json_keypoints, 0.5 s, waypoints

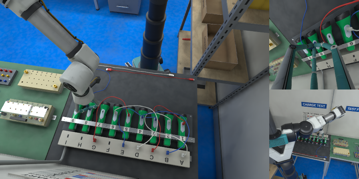R 364 -543 885, -6 -13 -99, 100 -3 -6, 0, tips 0 -6 199, 6 2 199, -6 4 199. Base. Camera 668 -429 1594, -39 17 -91, 40 92 0
{"arm": {"points": [371.1, -527.0, 1003.9, 353.9, -542.6, 885.8, 374.2, -543.2, 884.6], "thumb": [0.0, -6.2, 199.1], "index": [5.9, 2.4, 198.9], "middle": [-6.2, 3.7, 199.2]}, "base": [0.0, 0.0, 0.000]}

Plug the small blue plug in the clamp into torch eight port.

{"arm": {"points": [372.1, -526.9, 1001.4, 354.2, -541.7, 883.3, 374.2, -542.3, 882.0], "thumb": [0.0, 1.8, 196.1], "index": [-4.1, -2.6, 194.9], "middle": [5.8, -3.3, 195.2]}}
